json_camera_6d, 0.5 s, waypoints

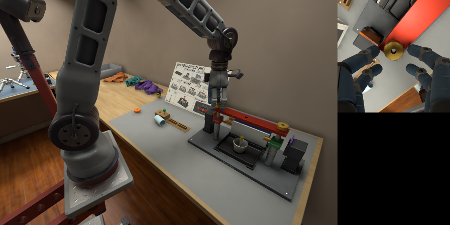R 201 -37 654, 7 85 51, -7 52 -85, 44, tips 19 -30 146, 18 30 146, -18 29 146, -18 -29 147. Base. Camera 1291, -6 -85 -52
{"arm": {"position": [0.201, -0.037, 0.654], "rotation": [0.995, -0.024, -0.098, -0.072, 0.519, -0.852], "gripper": 0.044, "thumb": [0.019, -0.030, 0.146], "index": [0.018, 0.030, 0.146], "middle": [-0.018, 0.029, 0.146], "ring": [-0.018, -0.029, 0.147]}, "base": [0.000, 0.000, 0.000]}

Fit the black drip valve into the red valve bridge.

{"arm": {"position": [0.186, -0.073, 0.656], "rotation": [0.995, -0.024, -0.098, -0.072, 0.519, -0.852], "gripper": 0.047, "thumb": [0.018, -0.032, 0.146], "index": [0.018, 0.031, 0.146], "middle": [-0.018, 0.031, 0.146], "ring": [-0.018, -0.032, 0.147]}, "base": [0.000, 0.000, 0.000]}
